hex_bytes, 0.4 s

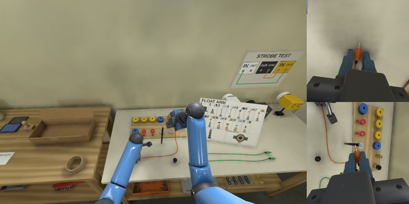R 88 578 451, -37 86 35, -24 -45 86, 11. L -120 827 370, -14 99 -3, -23 0 97, 24. Base. Camera 841, 0 67 74, 100 0 0

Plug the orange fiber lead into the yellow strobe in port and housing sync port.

800800800800800800FFF800800800800800800FFF800800800
